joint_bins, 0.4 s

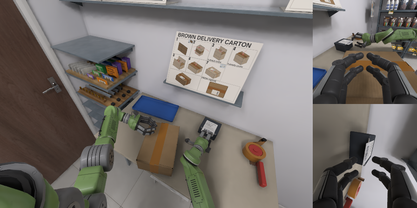R joints -18 -10 17 87 -46 -62 74, 605 -217 92, 81 -49 -32, 38 2 92, 34, tips 18 -25 147, 18 25 147, -18 25 146, -18 -25 146. L joints 18 12 56 15 124 -139 39, 545 115 177, -5 -96 -27, -100 6 -1, 6, tips 19 11 146, 18 -11 147, -18 -11 147, -18 11 147. Torso joints 779. Base. Camera 115 16 781, 72 14 -68, 19 -98 0

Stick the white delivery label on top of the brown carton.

123 134 107 120 69 150 206 70 128 128 128 128 128 128 128 128 128 128 128 128 127 135 122 125 130 130 127 11 128 128 128 128 128 128 128 128 128 128 128 128 128 128 128 128
